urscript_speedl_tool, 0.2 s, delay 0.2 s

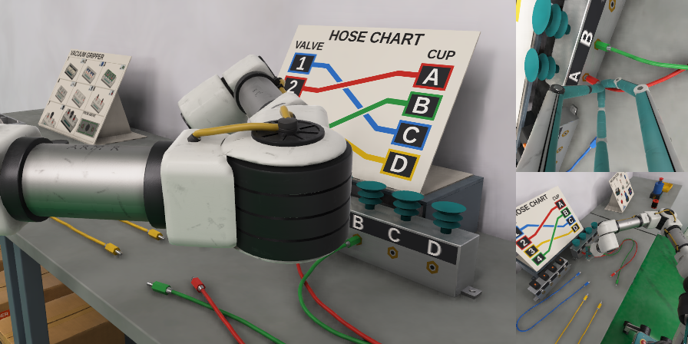R 86 367 865, 52 78 34, -65 62 -43, 0, tips 0 -1 196, 7 -1 200, -5 1 201. Base. Camera 1230, 0 29 96, 100 -1 0

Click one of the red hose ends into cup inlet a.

speedl(in_tool([-0.003, -0.025, 0.015, 0.00, 0.00, 0.00]), a=5)
rq_move(142)
set_thumb([0.000, 0.000, 0.000])
set_index([0.000, 0.000, 0.000])
set_middle([0.000, 0.000, 0.000])
set_base([0.000, 0.000, 0.00])
